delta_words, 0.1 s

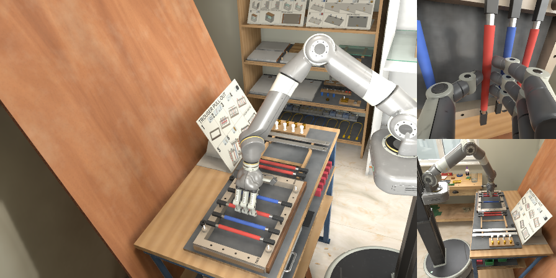R 21 1120 1094, -12 97 -23, -44 -26 -86, 11, tips 0 -18 175, 30 16 178, 0 16 178, -30 16 178. Base. Camera 2060, -7 58 81, 99 12 0

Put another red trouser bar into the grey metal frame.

R down 2 away 1 tipaway 0 close 11t500511495i500495498m500493497r500494498
